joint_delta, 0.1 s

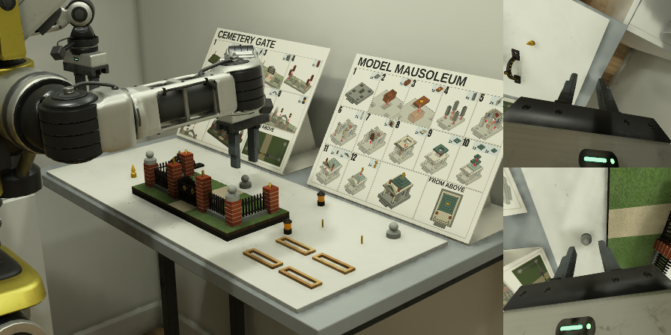R joints 92 5 -95 60 -86 87 -43, 529 -4 73, -1 0 -100, -99 -13 1, 42. L joints 109 78 -99 109 97 -99 -141, 380 380 151, 0 0 -100, -14 99 0, 36. Torso joints 398. Base. Camera -445 -1271 618, 58 74 -33, 78 -63 -3

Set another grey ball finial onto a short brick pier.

R488492494486493490488500 B500500500
